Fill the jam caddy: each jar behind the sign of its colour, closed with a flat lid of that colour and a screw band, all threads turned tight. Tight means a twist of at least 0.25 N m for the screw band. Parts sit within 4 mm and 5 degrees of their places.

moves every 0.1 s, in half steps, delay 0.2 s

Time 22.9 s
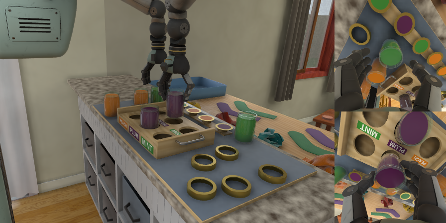C519 R512562473500600500410500544061t500460645i523531646m500538646r477531647e530461407 L494566540501600499592499462091t500555645i523447647m500446647r477447647e426459545

R499496496
hold
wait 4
R497506497 L500524498t500497500i500502500m500501500r500502500
R495520497500500502500 L500548498502500502500t500493500i500506500m500505500r500506500
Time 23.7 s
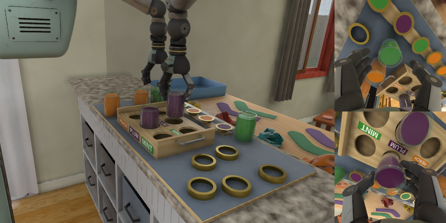C519 R512562473500600500410500544061t500460645i523531646m500538646r477531647e530461407 L494565540501600499592499462091t500555645i523447647m500446647r477447647e427459545

R495532497 L498552498t500490500i500509500m500508500r500509500
R498538498 L500540498502500500500t500490500i500511500m500511500r500511500
R498534498 L498520498t500492500i500511500m500511500r500511500
R497526497 Lt500494500i500511500m500511500r500511500
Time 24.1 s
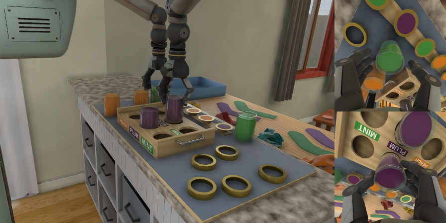C519 R511568473499600500410500544061t500460645i523531646m500538646r477531647e530465408 L495575540500600500592500462079t500549645i523453647m500452647r477454647e430465544

R497516497 Lt500495500i500511500m500511500r500511500
R497508497 Lt500494500i500511500m500499500r500510500
Lt500501500i500505500r500505500
R501498496502500500500 Lt500499500i500500499m500501499r500500499
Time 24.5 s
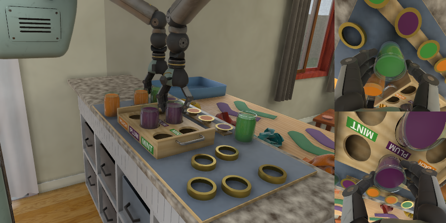C519 R511574473499600500410500544061t500460645i523531646m500538646r477531647e530469409 L494576540500600500592500462064t500543645i523466647m500461647r477467647e430465544

Lt500487499i500506499m500508499r500506499
R498498498 Lt500475495i500512497m500514498r500512497
R497500497t500524495i500487497m500486498r500487497 L499496496t500468491i500517496m500518497r500517496
R497502497t500508499i500496499m500495499r500495499 L498484498t500470492
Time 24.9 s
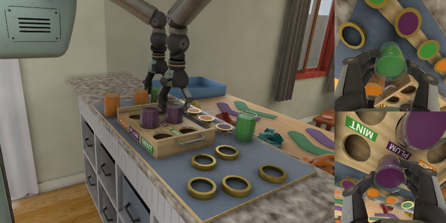C519 R511574472499600501410499544061t500460645i523531646m500538646r477531647e530469408 L494576540500600500592500462062t500541645i523467647m500461647r477468647e430465544

R498502498t500499500i500501500m500501500r500501500 L498468498t500469492i500518496m500520497r500518496
L498442498
R497502497i500501500m500501500r500501500 L498416498
Rt500501500i500501500m500501500r500501500 L499396496500494500500
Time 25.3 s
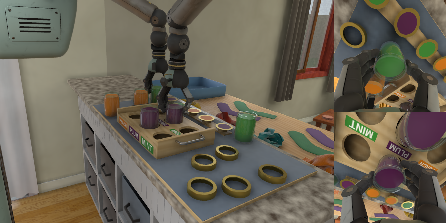C519 R511574473499600501410499544063t500458645i523531646m500539646r477532647e530469408 L495574540500600500592500462060t500540645i523468646m500461647r477468646e429464544

R498498498t500498500i500503500m500503500r500503500 L500390490500488500500e488444491
R498488498t500494500i500510500m500507500r500509500 L502398464502482500500e497446485
R499472496t500490500i500515500m500509500r500514500 L504416433502478500500
R501446494t500487500i500515500m500511500r500515500 L506444407500478500500
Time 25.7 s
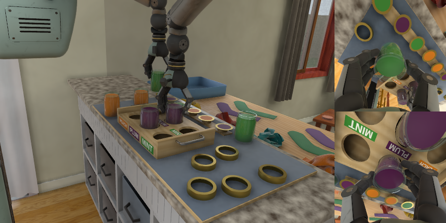C519 R511575473499600501410499544066t500456645i523533646m500540646r477533647e530469409 L495554539501600500594499466060t500540645i523468646m500461647r477469647e425453544

R508426493i500513500m500510500r500513500e498452489 L510468392500478500500
R531420488500494500500t500495500m500506500 L508486387500476500500e544478467
R557426482500488500500t500499500m500502500 L508492387500476500500e549478462
R581454477500482500500t500501500 L508494387500476500500e551490462
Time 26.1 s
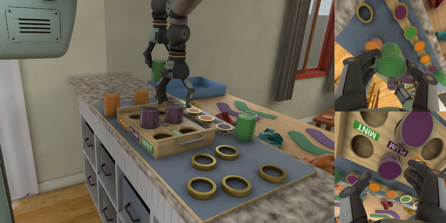C519 R512562472499600501410499543092t500444645i523551647m500553647r477551647e531459405 L497541518501600501599499484060t500540645i523468646m500461647r477469647e430445538

R596484472500476500500 L508496387498476502500e553502463
R601502471500474500500 L510496390498476500500e557504457
R602510473500474500500 L508496389500476500500e558502451
R600514473500472500500 L506496389500476500500e556486439
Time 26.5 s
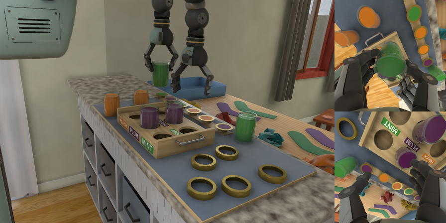C519 R531554467499600501404499529092t500445645i523553647m500554647r477553647e533454397 L499541494500600500600500502060t500540645i523468646m500461647r477469647e441444530

R601514471500472500500 L506496387498476500500e556486432
R601514471500474498500 L506494389500476500500e553496434
R598514474500474498500 L506496391500478500500e553508434
R587520478500474498500e500532518 L508500391498478500500e552514430
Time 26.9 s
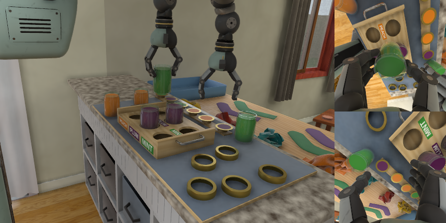C519 R554558462498600501400498509092t500445645i523553647m500554647r477553647e534456395 L501541470500600501598500520060t500540645i523468646m500461647r477469647e453442516

R569524483500474498500e502540521 L509506393498476500500e549520427
R542524487498478498500e500536520 L506532407500476500500e548534433
R520516494500484498500e499526516 L502560425500476498500e543550444
R504510499500490498500 L499576459498476498500e532558468
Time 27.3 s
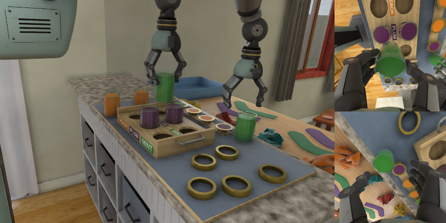C519 R570562457499600501400499492092t500445645i523553647m500554647r477553647e534461397 L503542449500600501594500535060t500540645i523468646m500461647r477469647e462444504

L497574487498478500500e519554488
L496554501498482500500
L495532503500486498500
L496512501500492498500
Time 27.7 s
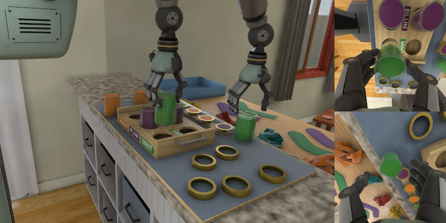C519 R574565456499600500401500484092t500445645i523553647m500554647r477553647e534464398 L504559438500600501585500552060t500540645i523468646m500461647r477469647e469457496

hold
hold
hold
L498496502
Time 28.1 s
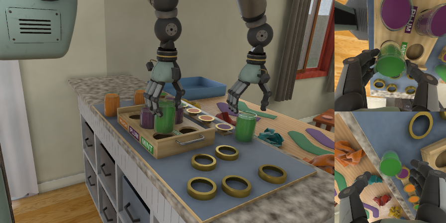C519 R574565457500600500401500484092t500445645i523553647m500554647r477553647e534463398 L504562438500600501582499557060t500540645i523468646m500461647r477469647e470459496

hold
R496498501
R493498503
hold
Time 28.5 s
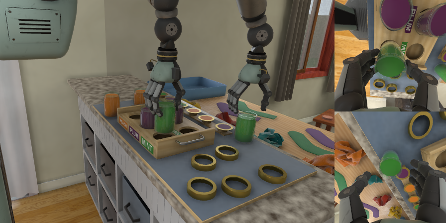C519 R574565457500600500401500484092t500445645i523553647m500554647r477553647e534463398 L504562438500600501582499557060t500540645i523468646m500461647r477469647e470459496

hold
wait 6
L493496503
hold
L495496503
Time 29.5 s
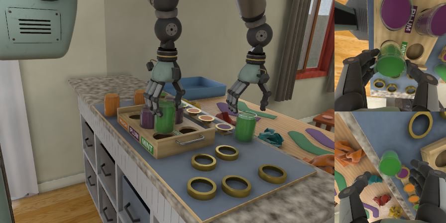C519 R573565457500600500401500484092t500445645i523553647m500554647r477553647e534463399 L504562438500600501582499557060t500540645i523468646m500461647r477469647e470459496

hold
hold
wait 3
R497524497t500504500i500497500m500496500r500497500 L498506498
R497550495t500507500i500493500m500493500r500493500 L499518496
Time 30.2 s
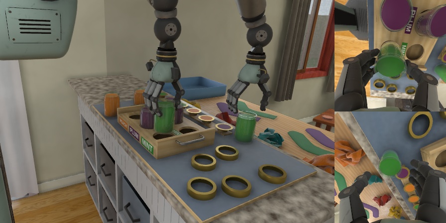C519 R573565457500600500401500484092t500445645i523553647m500554647r477553647e534463399 L504562438500600501582499557060t500540645i523468646m500461647r477469647e470459496

R497554497t500510500i500490500m500490500r500490500 L499532496
R498540502t500510500i500489500m500489500r500489500 L498538498
R496520501i500489500m500489500r500489500 L496536499
Rt500506500i500488500m500489500r500489500 L496528501
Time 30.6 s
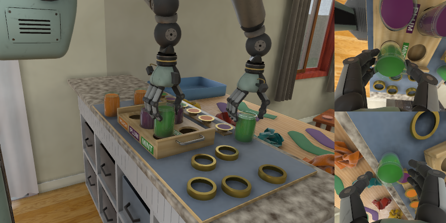C519 R574574457499600500401499484077t500452645i523546647m500546647r477545647e534470400 L504568438500600501582499557060t500540645i523468646m500461647r477469647e471464494

R496496499t500506500i500488500m500493500r500488500 L496516501
Rt500507500i500495500m500501500r500495500 L496506501
Rt500499500i500495500r500495500 L498502500
Rt500505499i500497499m500496499r500497499
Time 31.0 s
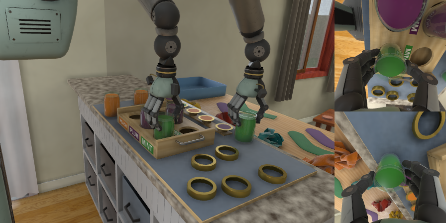C519 R573576457500600500401500484065t500457645i523534647m500539647r477534647e534471400 L504574438500600501582499557060t500540645i523468646m500461647r477469647e472467494

Rt500517497i500491498m500488498r500491498
Rt500529494i500486497m500484498r500485497
Rt500532492i500484496m500483498r500484496
Ri500483496m500482497r500482496
Rt500532491
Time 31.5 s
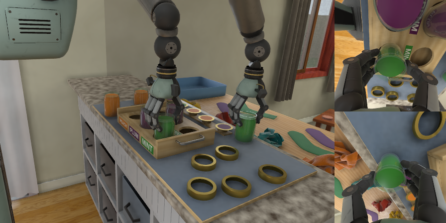C519 R574577457500600500401500484062t500460645i523531646m500539646r477531646e534471400 L504575438500600501582499557060t500540645i523468646m500461647r477469647e472467494

R494494499m500482497
Rr500483496
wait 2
R496488499 L496502501t500484498i500509499m500510499r500509499
R496478499 Lt500501500i500501500m500501500r500501500
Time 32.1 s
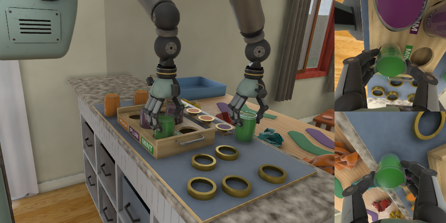C519 R573576456499600500401500484061t500460645i523531646m500539646r477531647e534471400 L504575438500600501582499557060t500540645i523468646m500461647r477469647e472467494

R496464499500492500500 Li500499500m500499500r500499500
R490452500500482500500
R478444497500474500500 L496502499t500499500i500498500m500498500r500498500
R466442495500466500500 L496500499
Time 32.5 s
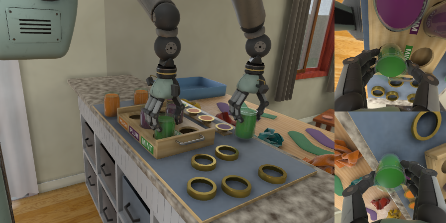C519 R573570456500600500403500478061t500460645i523531646m500539646r477531647e534466398 L504575438500600501582499557064t500543645i523467647m500461647r477468647e472467494

R454450494500462500500 L496488499t500503500i500494500m500495500r500495500
R446458494500464500500 L496472501t500508500i500486500m500492500r500488500
R442464493500464500500 L495448505500498500500t500512500i500484500m500490500r500485500
R440464493500462500500 L489428512500496500500t500513500i500486500m500489500r500485500
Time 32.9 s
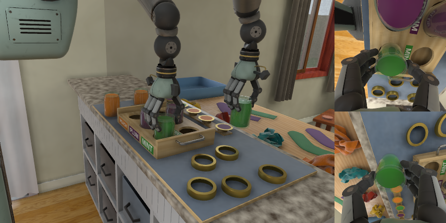C519 R565561455500600501412500453061t500460645i523531646m500539646r477531647e535457392 L504573438500600501582499557072t500546645i523461647m500456647r477462647e471466494

R438468493500462500500 L473426531500496500500t500508500i500491500r500489500
R440472495500464500500 L456434552500496500500t500503500m500496500e467454558
R438474494498464500500 L442458569500496500500m500499500e457466574
R435476496498464500500 L434484578500494500500t500499500m500501500e451482583
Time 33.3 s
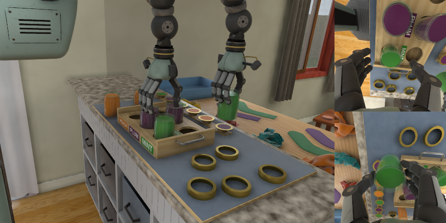C519 R552554454500600501428501430061t500460645i523531646m500539646r477531647e534450387 L499558444501600500581499559092t500556645i523447647m500446647r477447647e466456503

R436480494500464502500 L429502581500494500500
R438482493500462502500 L431504579500494500500
R437492490500462500500 L431504579
R436504492500464500500 L429504581500496502500
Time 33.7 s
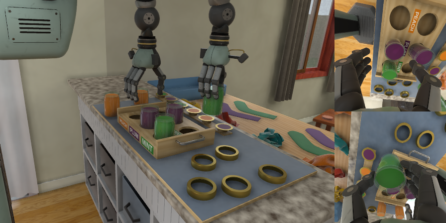C519 R539551452500600500451500413061t500460645i523531646m500539646r477531647e533445385 L485557461501600500578499562091t500555645i523446647m500446647r477446647e455454521

R442520493500464502500 L429504579500494500500e423500571
R450532493500464502500 L431504579500494500500e418498564
R464538494500464500500 L431504579500494500500
R478536497500464500500 L434504578500494500500
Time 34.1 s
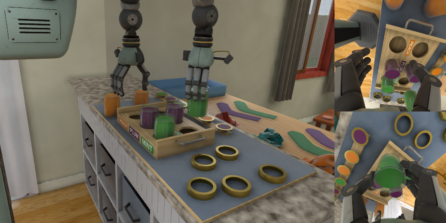C519 R527555451500600500477500403061t500460645i523531646m500539646r477531647e533445386 L470558479501600500576499565090t500555645i523446647m500446647r477446647e438454537

R488528497500468500500 L431506579502494502500
R495516497500478500500 L434506576502496500500
R497506497500488500500 L441516565502496500500e406516535
L452524551500494500500e426520521
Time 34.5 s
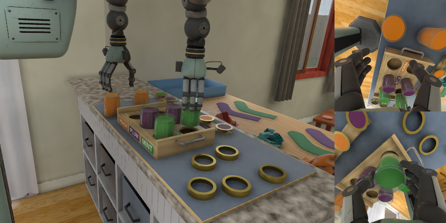C519 R524562451500600500499500400061t500460645i523531646m500539646r477531647e533448389 L456559496501600500573499568090t500555645i523446647m500447647r477446647e415457549

L470524532
L484520517502498500500
L495510505502498500500
L498502500
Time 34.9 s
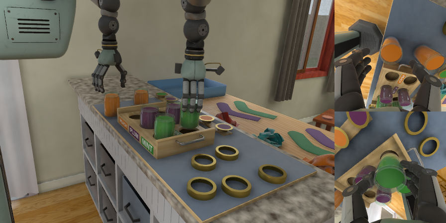C519 R524562451500600500501500400061t500460645i523531646m500539646r477531647e533448389 L448564505501600500571499570090t500555645i523446647m500447647r477446647e402461553

hold
hold
hold
hold
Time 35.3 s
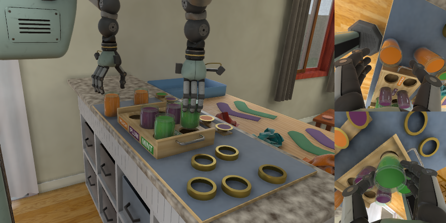C519 R524562451500600500501500400061t500460645i523531646m500539646r477531647e533448389 L448565505501600500571499571090t500555645i523446647m500447647r477446647e402461553

R500496498 L501498496
L503498495
R501498496
hold
R498496498
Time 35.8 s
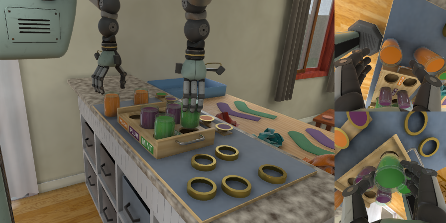C519 R524562451500600500501500400061t500460645i523531646m500539646r477531647e533448389 L448565505501600500571499571090t500555645i523446647m500447647r477446647e403461553

hold
hold
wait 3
R498506500 L498526500500500502500t500497500i500503500m500503500r500503500
R500518500502500498500 L497552503t500493500i500506500m500506500r500506500
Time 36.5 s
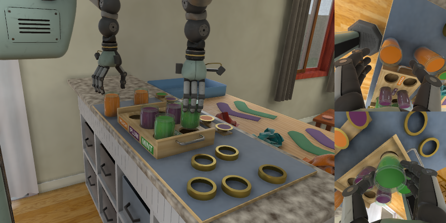C519 R524563451500600500501500400061t500460645i523531646m500539646r477531647e533448389 L449565505501600500571499571090t500555645i523446647m500447647r477446647e403461553

R500532500 L498556502t500490500i500509500m500509500r500509500
R500538500 L498542500t500490500i500511500m500511500r500511500
R498534498 L498522498i500511500m500511500r500511500
R497526495 Lt500494500i500511500m500511500r500512500
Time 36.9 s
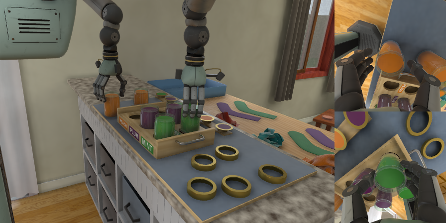C519 R524568451500600501501501400061t500460645i523531646m500539646r477531647e534451390 L448575505499600500571500571077t500548645i523453647m500453647r477453647e405467553

R497516495 Lt500495500i500511500m500512500r500512500
R498508498 Lt500493500i500511500m500499500r500510500
Lt500501500i500505500r500505500
Lt500499499i500500499m500502499r500501499
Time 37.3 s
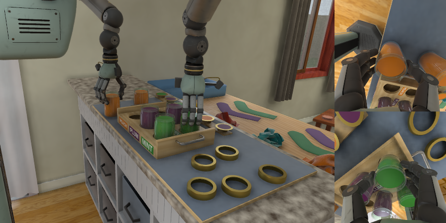C519 R524574451500600501501501400061t500460645i523531646m500539646r477531647e535456392 L448577505500600500571500571063t500543645i523466647m500462647r477467647e406469553

Lt500488498i500506498m500509498r500506498
Lt500475495i500512497m500515498r500512497
R498500498t500524495i500488498m500486499r500487497 Lt500468492i500516496m500518497r500516496
R498502498t500508499i500496499m500495500r500495499 L498488498
Rt500499500i500501500m500501500r500501500e505514497 L498474498t500468492i500517496m500519497r500516496
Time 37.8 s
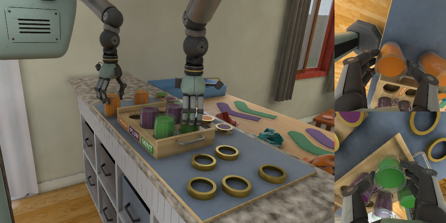C519 R524574451500600501501501400062t500460645i523531646m500539646r477531646e535456392 L448577506500600500571500571061t500541645i523469646m500462646r477470646e406469553

L501450496
Ri500501500m500501500r500501500 L504428493
Rt500501500i500501500m500501500r500501500 L513416487502502500500e506446489
Rt500498500i500503500m500503500r500503500 L526416477e524440485
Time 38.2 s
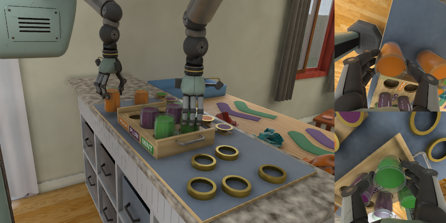C519 R524575451500600501501501400066t500457645i523532646m500540646r477533647e535458391 L449567505500600500571500571061t500541644i523469646m500462646r477470646e404463553

R499488496t500494500i500510500m500506500r500509500e501502494 L545430461500502500500e552450477
R499472496t500490500i500517500m500509500r500514500e502494490 L560450450500502500500e577462468
R502446498i500513500m500507500 L568470441e593472461
R509426504500502500500t500497500i500506500m500503500 L571482438500502500500e593482457
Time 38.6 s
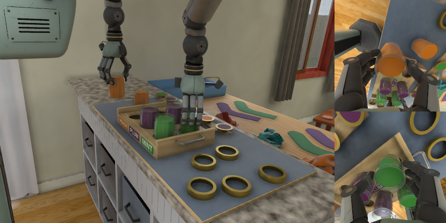C519 R524573451500600501501501400073t500454645i523538647m500544647r477538647e536458391 L456554499500600500572500570061t500541644i523469646m500462646r477471646e409454550

R529420517500508500500t500501500m500499500 L569500439e592500455
R552428532500514500500m500499500 L566518443500502500500e588512456
R576458545498522500500t500502500 L551536456500502500500e571526464
R587496552498528502500 L533548472e550534476
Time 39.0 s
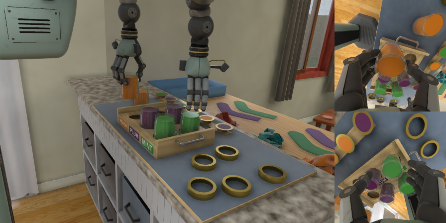C519 R531556455500600501495501400081t500449645i523548647m500548647r477547647e534449388 L473553485499600501573500569061t500541644i523469646m500462646r477471646e434451539

R585530551498530500500 L515542489498502498500e525528489
R579546550500532498500 L505526495
R561568540500532498500 L497508497
R547586527500530498500 L495500497
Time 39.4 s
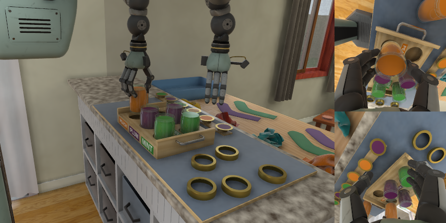C519 R548559465499600499476499403080t500450645i523547647m500548647r477547646e532453397 L479562481500600500573500568060t500541645i523469646m500463647r477472646e441456535

R533588518500530500500
R524576513500530500500
R513554507500524498500
R503534503500518498500
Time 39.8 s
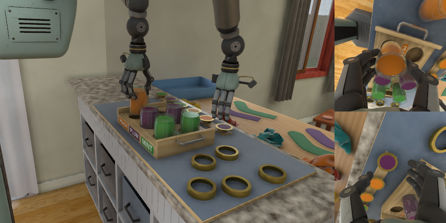C519 R558579471498600499452498412080t500450645i523547647m500548647r477547646e529472411 L478563481500600500573500568060t500541645i523469646m500463646r477472646e441457535

R500514500500510498500
R498502498500504498500 Lr500513497
hold
hold
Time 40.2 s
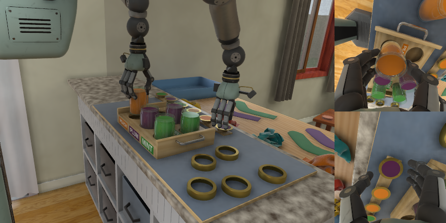C519 R559584472499600499444498417080t500450645i523547647m500548647r477547646e528476413 L478563481500600500573500568060t500541645i523469646m500462647r477472646e441457535

hold
R497498497
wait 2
L499506494502500500500
L500516492
L500528492
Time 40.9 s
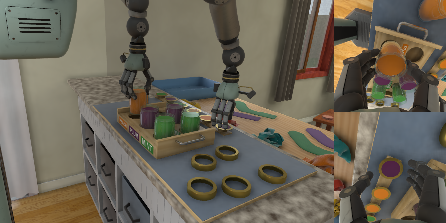C519 R559584472499600499444499417080t500450645i523547647m500548647r477547646e528476412 L478563481500600500573500568060t500541645i523469646m500462647r477472646e442458535

L501534496500500500500
L498532498
L498526500
L498516500
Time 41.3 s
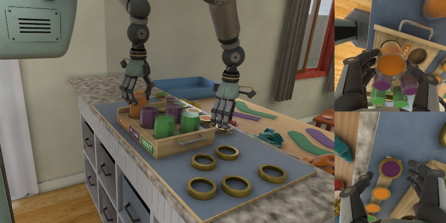C519 R559584472499600499444499417080t500450645i523547647m500548647r477547646e528476412 L479569480500600501573500568060t500541645i523469646m500462647r477472646e444462534

L498508498
hold
hold
hold
